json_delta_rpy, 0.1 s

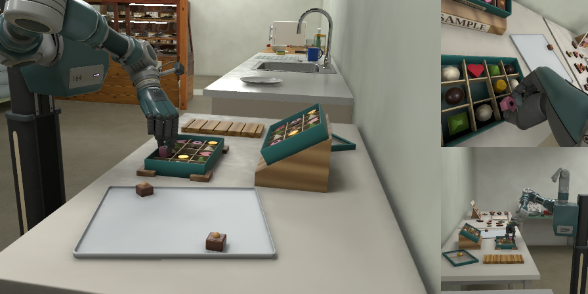R 435 -82 51, 0 0 -100, 88 -48 0, 15, tips 15 24 124, 15 64 126, 7 44 69, -10 41 61, -22 40 55. Base. Camera 992 -927 352, -42 86 -29, 90 44 3

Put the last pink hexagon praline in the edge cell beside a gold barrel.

{"arm": {"position": {"x": 0.7, "y": -0.5, "z": -1.1}, "grip": 0.16, "thumb": {"thumb_x": 0.0, "thumb_y": -2.0, "thumb_z": 0.1}, "index": {"index_x": -0.1, "index_y": 2.4, "index_z": 0.2}}}
